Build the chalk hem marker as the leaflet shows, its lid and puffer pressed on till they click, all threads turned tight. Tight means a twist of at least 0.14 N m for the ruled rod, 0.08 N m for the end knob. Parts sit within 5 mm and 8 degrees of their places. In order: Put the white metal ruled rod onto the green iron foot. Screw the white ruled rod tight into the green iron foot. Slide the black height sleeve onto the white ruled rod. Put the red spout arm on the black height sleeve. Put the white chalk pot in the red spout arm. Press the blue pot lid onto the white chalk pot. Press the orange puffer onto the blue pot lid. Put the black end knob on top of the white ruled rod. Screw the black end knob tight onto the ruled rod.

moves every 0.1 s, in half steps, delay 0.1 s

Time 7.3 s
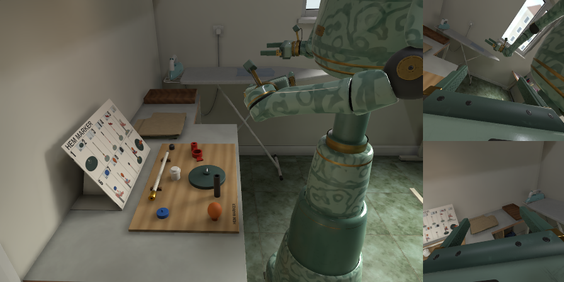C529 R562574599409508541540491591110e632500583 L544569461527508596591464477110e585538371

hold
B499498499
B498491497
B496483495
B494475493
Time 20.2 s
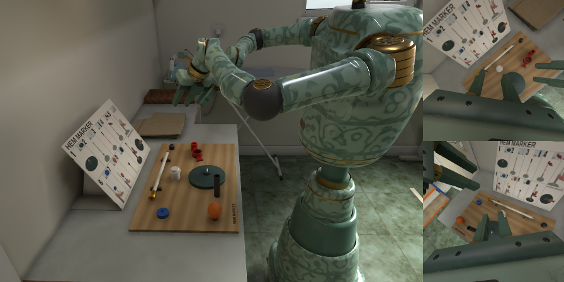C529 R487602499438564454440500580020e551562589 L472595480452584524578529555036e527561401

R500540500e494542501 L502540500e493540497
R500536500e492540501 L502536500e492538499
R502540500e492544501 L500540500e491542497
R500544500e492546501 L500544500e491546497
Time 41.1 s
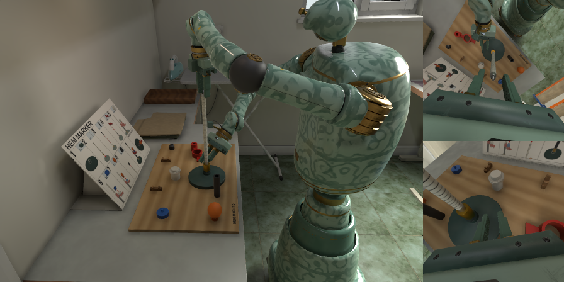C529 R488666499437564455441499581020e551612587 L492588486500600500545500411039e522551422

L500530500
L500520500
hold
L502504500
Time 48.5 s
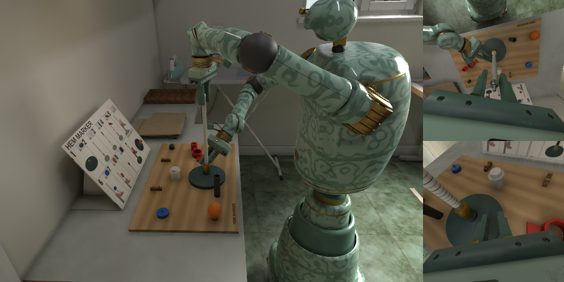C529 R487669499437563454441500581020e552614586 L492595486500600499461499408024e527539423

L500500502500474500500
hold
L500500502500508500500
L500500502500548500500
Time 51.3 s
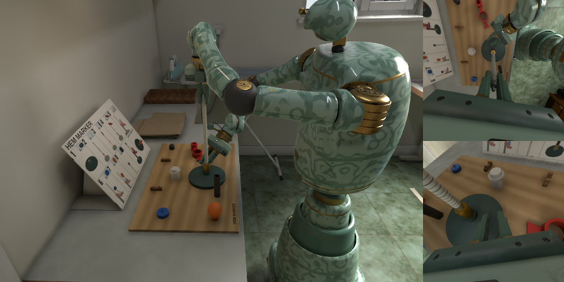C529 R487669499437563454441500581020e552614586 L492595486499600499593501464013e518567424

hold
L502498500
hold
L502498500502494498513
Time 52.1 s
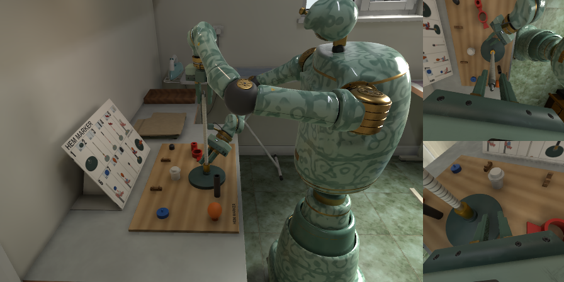C529 R487669499437563454441500581020e552614586 L492595486499600499599501485026e518567424

L498500500500382498500
L498500500500382498500
L500500500500384500500
L500498498500386500500
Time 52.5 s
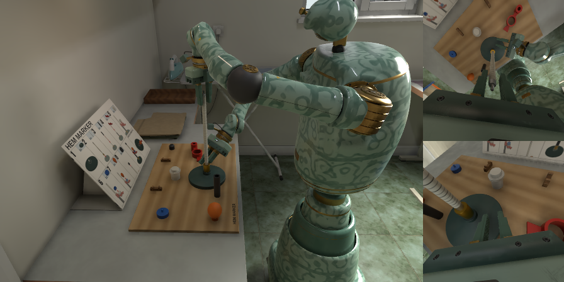C529 R487669499437563454441500581020e552614586 L492595486500600499576501565026e520558422

L500498498500384500500
L500500500500384500500
L500500500500382500500
L500500500500384498500
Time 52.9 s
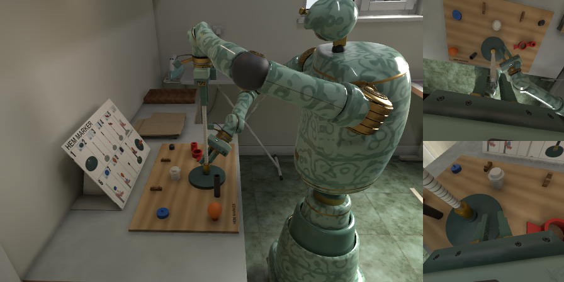C529 R487669499437563454441500581020e552614586 L492595486499600499501501600026e522549420

L498500500498384498500
L498500500498384498500
L498500500500384500500e515472506
L498500498500384500500e509484503
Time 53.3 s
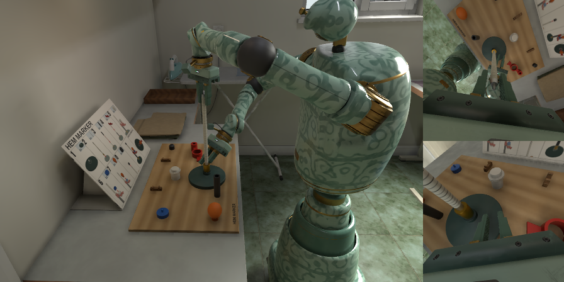C529 R487669499437563454441500581020e552614586 L492595486500600499425501567026e526541422

L500500498500384500500e502494502
L500498500500382500500e498502498
L500500500500384498500e498502500
L500500498500384498500e500498502
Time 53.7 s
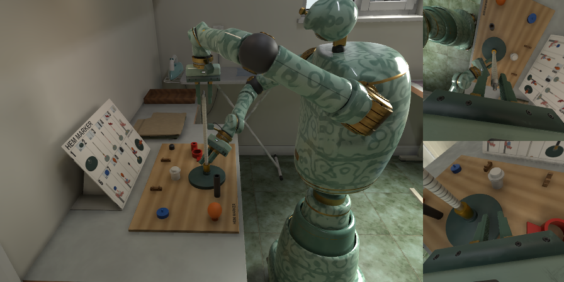C529 R487669499437563454441500581020e552614586 L492595486499600499401499488026e527539422

L500500500498384498500e503496506
L500500500498384500500e500500502
L498500500500384500500e498502500
L498500498500392500474e498502500
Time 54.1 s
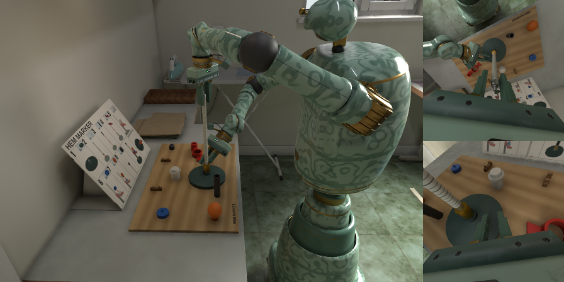C529 R487669499437563454441500581020e552614586 L492595486499600499443498418026e527539423

L500500498500430498500
L500500500500474500500
hold
L500500502500508500500
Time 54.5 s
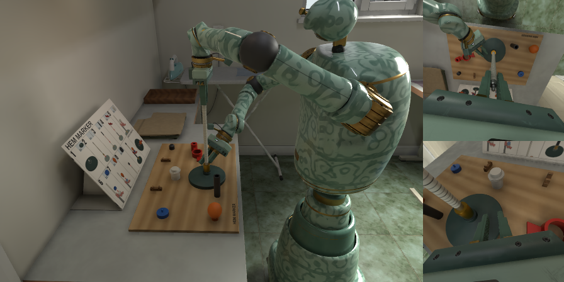C529 R487669499437563454441500581020e552614586 L492595486499600499482499402013e527539423

L500500502500548500500
L500500502502592500500
L500500502502612500500
L502500502502620500500
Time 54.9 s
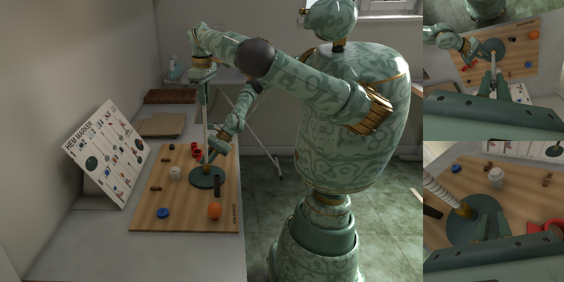C529 R487669499437563454441500581020e552614586 L492595486499600498443498418013e526542422

L502500502502618500500
L502500502502618498500
L502500502502618498500
L503500504502622498500
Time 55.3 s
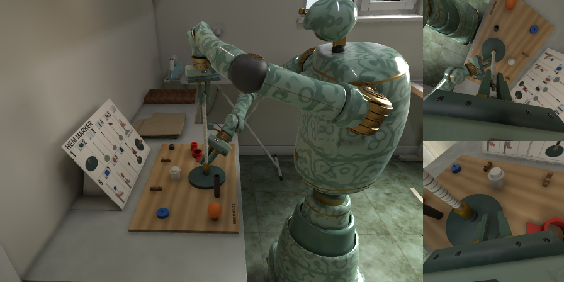C529 R487669499437563454441500581020e552614586 L492595486499600498401499488013e522551421

L503500504502622498500
L503500504504620497500
L504500501504620497500
L504500501502618498500
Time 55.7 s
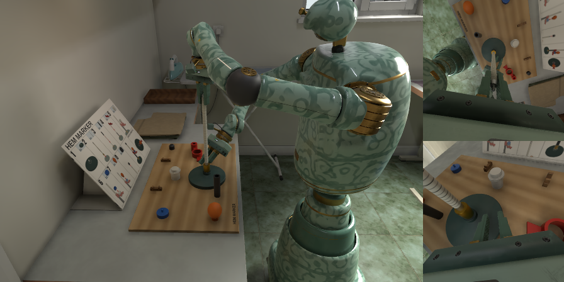C529 R487669499437563454441500581020e552614586 L492595486499600498427500568013e519559422

L504500501502618500500e496520503
L504500501502618500500e498508500
L504500501502620498500e500498500
R500510502 L504500501502620498500e500500500
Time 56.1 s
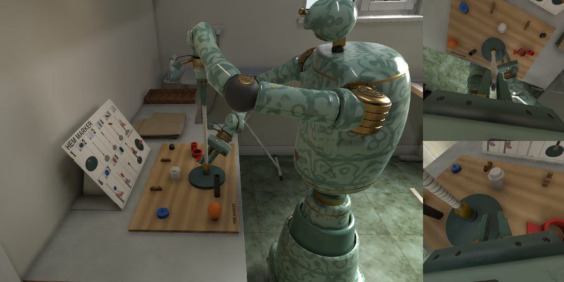C529 R487669499437563454441500581020e552614586 L492595486499600499501501600013e518564423

L504500501502620500500e500502498
L504498501502620500500e500500498
L504500501502622500500e500502498
R502512500 L504500501502620500500e500502498
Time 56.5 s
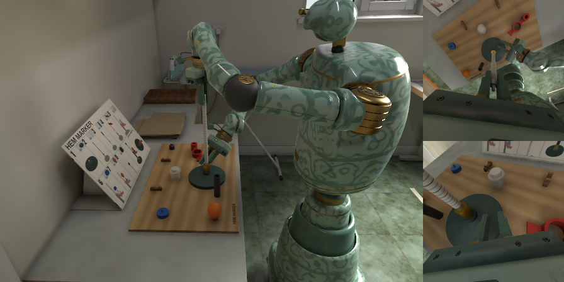C529 R487669499437563454441500581020e552614586 L492595486499600499577502564013e518564423

L504498501502618500500e500508498
L504498499502618500500
L504498499502618498500
L504498499502612498500
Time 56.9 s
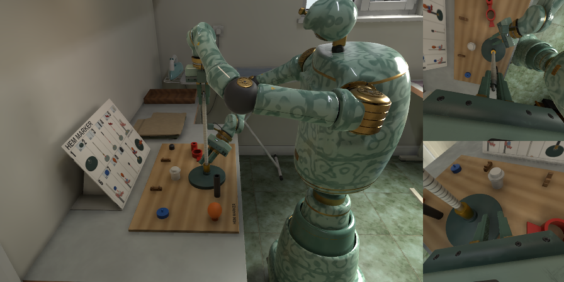C529 R487669499437563454441500581020e552614586 L492595486499600499599501485013e518566423

L502498500502574500500
hold
hold
L502498500502502498500
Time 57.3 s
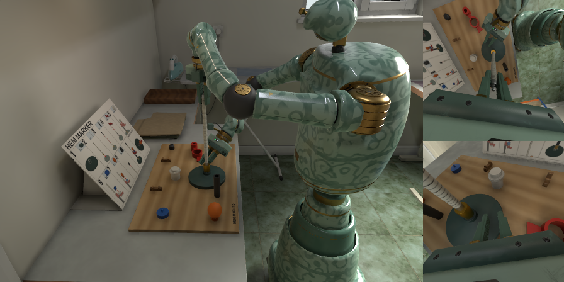C529 R487669499437563454441500581020e552614586 L492595486499600499584500446013e518570425

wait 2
L502498500500454498513
L502498500500406498500
L502498500500384500500
L500500498500382500500
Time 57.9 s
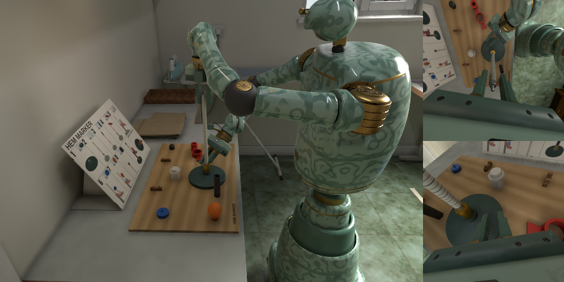C529 R487669499437563454441500581020e552614586 L492595486499600499597500475026e518567424

L500500500502382500500
L498500500502384500500
L498500498500386498500
L498498498500384498500
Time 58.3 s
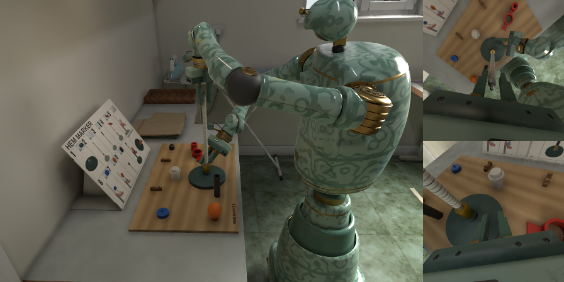C529 R487669499437563454441500581020e552614586 L492595486499600499582501557026e520558421

L500498500500384500500
L500500500498384500500
L500500500498384500500
L500500500500384500500
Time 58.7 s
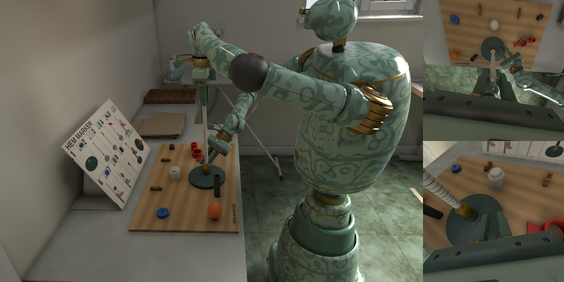C529 R487669499437563454441500581020e552614586 L492595486499600499511501599026e522549421

L500500500500384500500
L500500500500384498500
L498500498500384498500
L498500498500386500500e509484503
